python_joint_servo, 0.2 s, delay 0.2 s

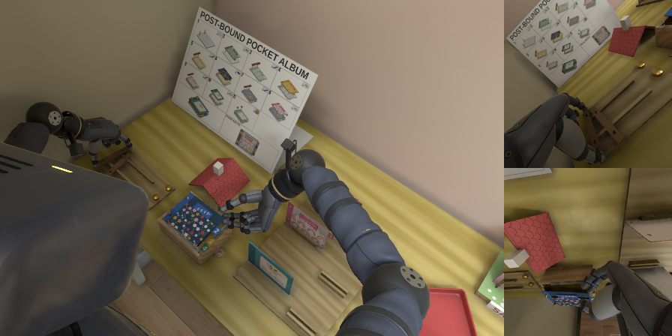R joints 59 13 -79 62 104 -78 104, 463 75 87, -54 81 -21, -5 -28 -96, 17, tips 15 31 124, 24 63 125, 6 62 125, -10 40 66, -21 39 59. L joints 6 39 7 83 59 -64 -38, 509 446 30, 0 0 -100, -92 40 0, 57, tips 15 2 125, 15 -95 126, 7 -45 63, -10 -42 56, -22 -42 51. Torso joints 767. Base. Camera 61 -177 896, 54 26 -80, 45 -89 2
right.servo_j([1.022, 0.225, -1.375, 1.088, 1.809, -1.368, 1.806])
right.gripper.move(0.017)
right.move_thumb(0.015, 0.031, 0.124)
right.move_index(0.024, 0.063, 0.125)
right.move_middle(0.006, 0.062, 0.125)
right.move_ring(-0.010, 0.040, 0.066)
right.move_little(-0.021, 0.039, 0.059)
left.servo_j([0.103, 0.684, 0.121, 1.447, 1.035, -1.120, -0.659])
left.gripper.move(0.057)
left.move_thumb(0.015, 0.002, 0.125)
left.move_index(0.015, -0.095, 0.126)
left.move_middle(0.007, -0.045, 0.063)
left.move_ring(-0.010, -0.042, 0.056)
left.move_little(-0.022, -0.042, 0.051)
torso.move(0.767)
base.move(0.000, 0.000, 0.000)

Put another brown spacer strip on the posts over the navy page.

right.servo_j([1.055, 0.236, -1.393, 1.069, 1.820, -1.369, 1.777])
right.gripper.move(0.020)
right.move_thumb(0.015, 0.029, 0.124)
right.move_index(0.024, 0.064, 0.125)
right.move_middle(0.006, 0.064, 0.125)
right.move_ring(-0.010, 0.041, 0.066)
right.move_little(-0.021, 0.039, 0.060)
left.servo_j([0.049, 0.672, 0.123, 1.603, 0.965, -1.147, -0.512])
left.gripper.move(0.042)
left.move_thumb(0.016, -0.012, 0.126)
left.move_index(0.015, -0.081, 0.127)
left.move_little(-0.021, -0.042, 0.051)
